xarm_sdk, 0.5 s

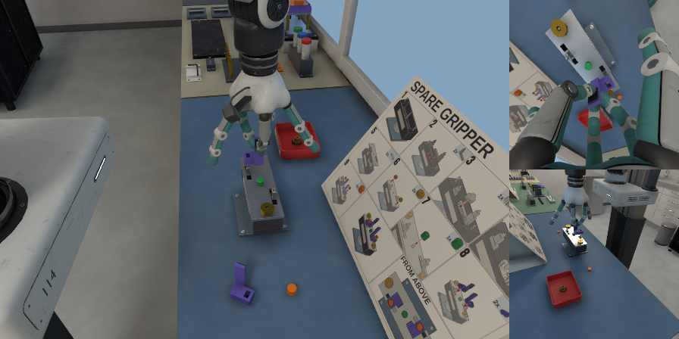R 402 276 161, 1 0 -100, -12 99 0, 5, tips 0 -10 146, 89 -29 145, 6 9 146, -6 9 146, -97 -31 142. Camera 364 -261 548, 4 77 -64, 100 -6 0
arm.set_servo_cartesian([402.3, 275.8, 161.5, -179.7, 0.5, -173.0])
arm.set_gripper_position(29)
arm.move_thumb(0.0, -10.2, 146.1)
arm.move_index(89.2, -29.2, 145.0)
arm.move_middle(6.4, 9.2, 145.8)
arm.move_ring(-6.4, 8.6, 146.4)
arm.move_little(-97.5, -31.5, 141.7)

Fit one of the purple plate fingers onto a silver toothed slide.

arm.set_servo_cartesian([405.9, 273.4, 148.4, -182.4, -2.1, -172.8])
arm.set_gripper_position(0)
arm.move_thumb(0.0, 4.7, 136.9)
arm.move_index(90.0, -29.1, 145.1)
arm.move_middle(-0.5, -1.1, 138.1)
arm.move_ring(1.5, -3.9, 137.6)
arm.move_little(-99.9, -32.2, 139.8)
